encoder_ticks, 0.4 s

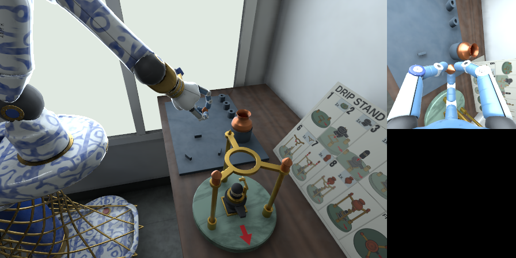R joints -4 17 -20 122 82 29 -46, 578 -18 169, 62 26 -74, 68 -65 34, 14, tips 0 -16 144, 13 7 144, -12 7 144. Torso joints 496. Base. Camera 430 -582 574, 15 75 -64, 98 -20 -1
1998,2241,1822,3434,2976,2381,1520,14,0,-16,144,13,7,144,-12,7,144,496,0,0,2048

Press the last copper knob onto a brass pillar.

2029,2217,1741,3340,2781,2437,1739,0,0,-2,137,-6,-4,131,7,-4,131,496,0,0,2048
